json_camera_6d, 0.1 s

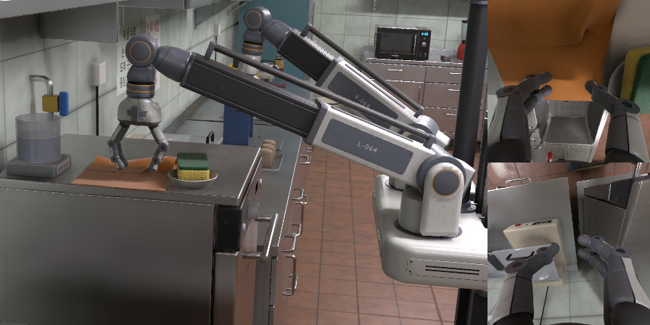R -3 -160 2114, -16 95 27, -20 24 -95, 28, tips 0 -23 146, 12 22 147, -12 22 147. L -227 2 1622, -7 96 26, 99 10 -11, 50, tips 0 34 146, 12 -33 147, -12 -34 147. Camera 1632, 4 -97 -25
{"right": {"position": [-0.003, -0.160, 2.114], "rotation": [0.966, 0.208, -0.152, -0.200, 0.235, -0.951], "gripper": 0.028, "thumb": [0.000, -0.023, 0.146], "index": [0.012, 0.022, 0.147], "middle": [-0.012, 0.022, 0.147]}, "left": {"position": [-0.227, 0.002, 1.622], "rotation": [0.135, -0.252, 0.958, 0.988, 0.102, -0.113], "gripper": 0.050, "thumb": [0.000, 0.034, 0.146], "index": [0.012, -0.033, 0.147], "middle": [-0.012, -0.034, 0.147]}}

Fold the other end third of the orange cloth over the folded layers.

{"right": {"position": [-0.003, -0.160, 2.114], "rotation": [0.966, 0.208, -0.152, -0.200, 0.235, -0.951], "gripper": 0.028, "thumb": [0.000, -0.024, 0.146], "index": [0.012, 0.021, 0.147], "middle": [-0.012, 0.022, 0.147]}, "left": {"position": [-0.231, -0.007, 1.608], "rotation": [0.343, -0.273, 0.899, 0.925, 0.265, -0.273], "gripper": 0.042, "thumb": [0.000, 0.031, 0.146], "index": [0.012, -0.030, 0.147], "middle": [-0.012, -0.031, 0.147]}}
